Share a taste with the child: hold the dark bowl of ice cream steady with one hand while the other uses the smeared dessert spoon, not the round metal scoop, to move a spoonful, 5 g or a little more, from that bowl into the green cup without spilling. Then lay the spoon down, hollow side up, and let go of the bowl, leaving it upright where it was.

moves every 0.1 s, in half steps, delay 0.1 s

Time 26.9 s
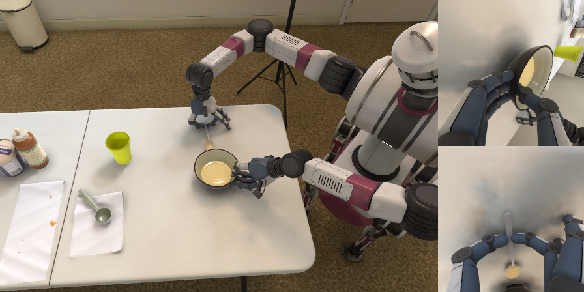C553 R492741458510599488598492519002t500487628i523590639m500507631r477585642e541683522 L519728394434571526434430526002t500511644i523495645m500492646r477494646e619667333

R502510501502498490500
R502510501502498490500
hold
hold
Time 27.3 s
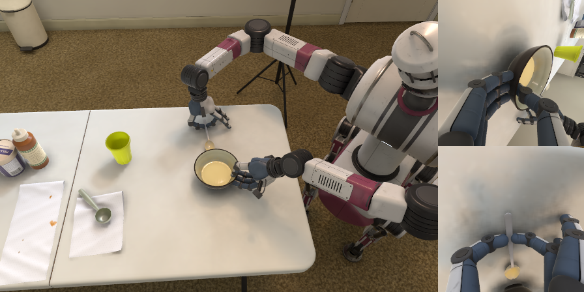C553 R492742458517598489597486521003t500487627i523587641m500508630r477584642e539682520 L519728394434571526434430526002t500511644i523495645m500492646r477494646e619667334

hold
R502510501501500498500t500501500m500496498
Rt500501500m500499500
Rt500498500m500501500
Rt500497501m500503501
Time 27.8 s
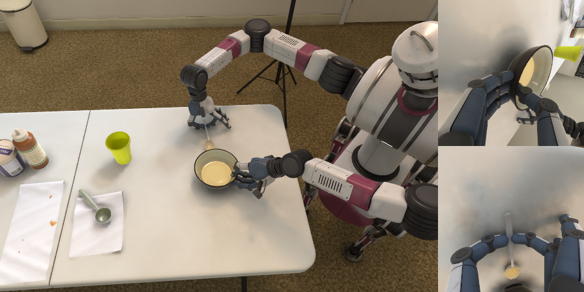C553 R492742458517598489597486520003t500487627i523586641m500508629r477584642e539682520 L519728394434571526434430526002t500511644i523495645m500492646r477494646e619667333

Rt500495501m500504501
R502506501t500490503i500505497m500511501r500505497
Rt500488504i500511492m500511500r500511493 Lt500487495m500512495
Rt500487505i500513491m500508500r500513491
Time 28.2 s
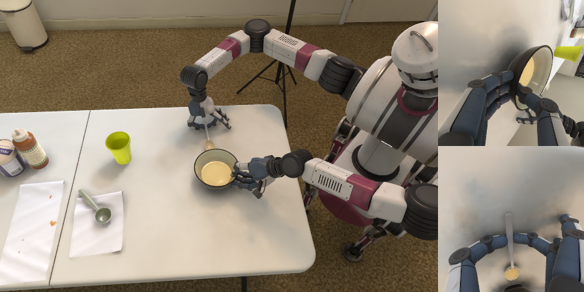C553 R492742458517598489597485520013t500484626i523589640m500515630r477587641e539682520 L519728394434571526434430526002t500512644i523495645m500492646r477493646e619667333

Rt500487505i500511491m500503500r500511492
Rt500488506m500500501r500508493
Rt500489505i500503497r500506495
Rt500489506
